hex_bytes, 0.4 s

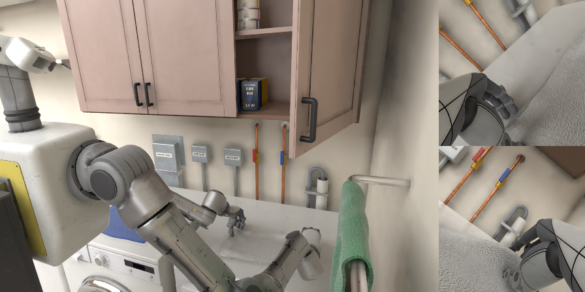R 308 727 896, 24 77 59, 29 -64 71, 12, tips 19 49 132, 24 97 138, 6 57 138, -11 75 132. L 34 731 1013, 4 100 5, -58 6 -81, 44, tips 14 -21 135, 25 -81 135, 7 -82 135, -11 -82 131. Camera 754, -2 32 95, 100 5 0

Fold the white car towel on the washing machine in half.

8028007FA7EB803805FFF800800800800800800800800800800800800800800800800800800958800800800800800800800800800800800800
